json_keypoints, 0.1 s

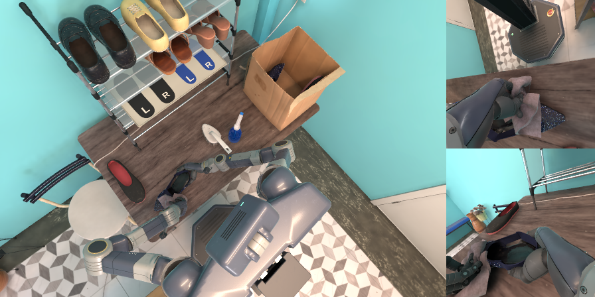R 411 -20 37, -11 81 -57, 99 15 1, 49, tips 19 15 125, 20 80 125, 4 79 126, -12 77 122, -28 71 109. L 355 100 47, 69 5 -73, 61 51 61, 0, tips 24 -70 112, 18 -83 126, 5 -35 118, -12 -62 122, -27 -62 109. Base. Camera 120 69 1467, 18 -24 -95, -69 -72 5
{"right": {"points": [424.7, -117.0, 105.5, 376.8, -24.7, 36.3, 445.1, -14.6, 37.0], "thumb": [19.5, 15.1, 124.9], "index": [19.8, 79.9, 125.5], "middle": [3.9, 78.5, 125.5], "ring": [-12.4, 76.9, 121.7], "little": [-27.5, 70.8, 109.5]}, "left": {"points": [272.6, 94.4, 133.9, 360.8, 105.4, 52.7, 348.7, 95.1, 40.6], "thumb": [24.1, -69.6, 111.7], "index": [18.4, -83.0, 126.0], "middle": [5.3, -34.6, 118.4], "ring": [-12.4, -62.1, 121.9], "little": [-27.4, -62.0, 109.5]}, "base": [0.0, 0.0, 0.000]}

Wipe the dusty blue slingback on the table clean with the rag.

{"right": {"points": [424.6, -117.2, 105.5, 382.8, -24.0, 37.0, 436.1, -15.5, 37.3], "thumb": [20.1, 66.6, 103.8], "index": [20.1, 49.4, 117.6], "middle": [4.5, 63.2, 121.4], "ring": [-11.9, 72.1, 121.0], "little": [-27.0, 69.7, 109.4]}, "left": {"points": [270.7, 79.4, 126.2, 362.5, 91.5, 49.2, 350.6, 82.1, 36.2], "thumb": [20.4, -80.3, 103.2], "index": [20.1, -66.8, 124.8], "middle": [5.0, -34.9, 118.9], "ring": [-12.3, -57.7, 120.8]}, "base": [-0.1, 0.2, 0.000]}
